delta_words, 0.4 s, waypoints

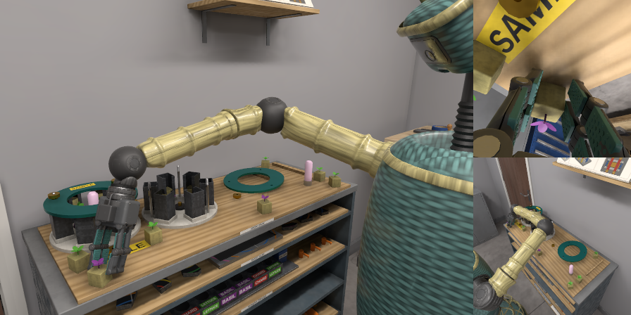R -295 438 650, -15 88 -44, 95 0 -31, 35. Base. Camera 1362, 0 28 96, 100 0 0

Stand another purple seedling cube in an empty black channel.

R right 1 up 11 away 2 cw 1 close 4 B500500500
